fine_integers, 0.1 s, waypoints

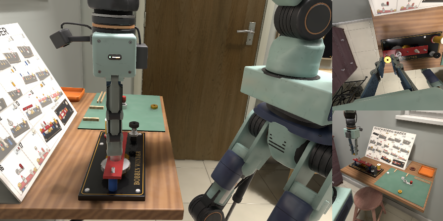R 551 75 914, -1 0 -100, -28 -96 1, 23. Base. Camera 689 492 1137, -46 -81 -35, -88 47 7
55131,7526,91411,31056,-4461,-174,2342,0,0,0

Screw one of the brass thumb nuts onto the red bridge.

55395,7699,89411,31142,-4058,14,1973,39,-45,4
